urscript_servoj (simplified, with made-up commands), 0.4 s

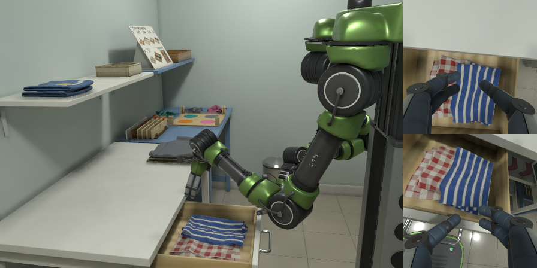R joints -35 -46 139 16 -56 88, 295 -116 822, 65 -8 -75, 22 -93 29, 28, tips 0 -23 145, 12 22 146, -12 22 146. L joints -31 16 103 27 -84 119, 540 -85 887, 29 -1 -96, -1 -100 0, 30, tips 0 24 146, 12 -23 147, -12 -23 147. Torso joints 578. Base. Camera 267 1079 1451, 19 -94 -28, -98 -19 -3
right: servoj([-0.6098, -0.7956, 2.4212, 0.2825, -0.9801, 1.5348])
right: rq_move(199)
right: set_thumb([0.000, -0.023, 0.145])
right: set_index([0.012, 0.022, 0.146])
right: set_middle([-0.012, 0.022, 0.146])
left: servoj([-0.5333, 0.2777, 1.7940, 0.4663, -1.4669, 2.0821])
left: rq_move(194)
left: set_thumb([0.000, 0.024, 0.146])
left: set_index([0.012, -0.023, 0.147])
left: set_middle([-0.012, -0.023, 0.147])
set_torso([0.578])
set_base([0.000, 0.000, 0.0000])

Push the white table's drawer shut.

right: servoj([-0.8542, -0.7989, 2.4349, 0.1001, -1.1013, 1.5764])
right: rq_move(187)
right: set_thumb([0.000, -0.026, 0.145])
right: set_index([0.012, 0.025, 0.146])
right: set_middle([-0.012, 0.025, 0.146])
left: servoj([-0.4461, 0.2476, 1.9077, 0.5062, -1.5728, 2.0306])
left: rq_move(183)
left: set_thumb([0.000, 0.027, 0.146])
left: set_index([0.012, -0.026, 0.147])
left: set_middle([-0.012, -0.026, 0.147])
set_base([0.000, 0.000, 0.0001])
